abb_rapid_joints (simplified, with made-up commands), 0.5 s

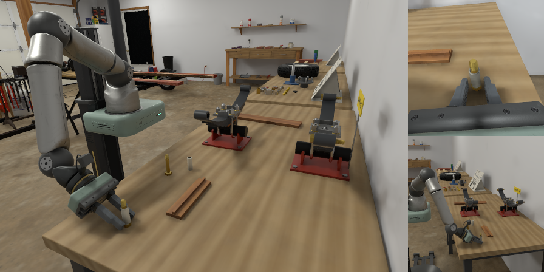R joints 76 60 12 97 88 44 29, 440 -478 817, 85 3 -53, 3 -100 0, 29. Torso joints 533. Base. Camera 829 -833 1216, -40 84 -37, 91 42 -3
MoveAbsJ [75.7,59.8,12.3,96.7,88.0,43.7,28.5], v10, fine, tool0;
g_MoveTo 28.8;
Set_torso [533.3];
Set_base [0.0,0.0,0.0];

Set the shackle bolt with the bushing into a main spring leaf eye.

MoveAbsJ [74.9,56.1,11.8,98.8,86.7,43.0,31.5], v30, fine, tool0;
g_MoveTo 0.0;
Set_base [0.1,0.1,0.0];
